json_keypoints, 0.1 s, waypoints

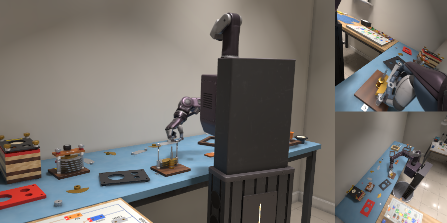R 320 86 114, -30 -3 -95, -30 95 6, 5, tips 15 25 90, 16 50 92, 5 37 58, -8 34 52, -17 32 48. Base. Camera -908 605 455, 92 -36 -15, -36 -93 1
{"arm": {"points": [356.7, 90.5, 228.3, 324.1, 74.5, 113.3, 316.6, 98.4, 114.8], "thumb": [14.7, 25.4, 90.4], "index": [15.6, 49.7, 91.6], "middle": [5.3, 36.5, 57.9], "ring": [-8.2, 33.5, 51.9], "little": [-16.5, 31.5, 48.0]}, "base": [0.0, 0.0, 0.000]}

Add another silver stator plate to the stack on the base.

{"arm": {"points": [355.8, 90.3, 217.7, 323.0, 76.8, 102.6, 316.9, 95.8, 103.9], "thumb": [14.8, 29.5, 89.0], "index": [16.1, 44.3, 88.9], "middle": [5.2, 36.5, 58.1], "ring": [-8.5, 33.8, 52.1], "little": [-16.1, 32.3, 47.4]}, "base": [0.0, -0.1, 0.000]}
